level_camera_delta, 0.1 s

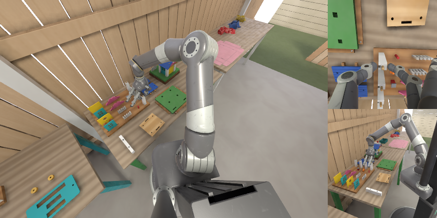R -169 682 562, -4 100 -4, -70 -6 -71, 28, tips 0 -27 176, 30 125 157, 0 24 178, -30 125 157. Base. Camera 812, 0 84 54, 100 0 0

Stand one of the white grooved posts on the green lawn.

R500514500500500500487t500508497i500498502m500488496r500497502 B500500500
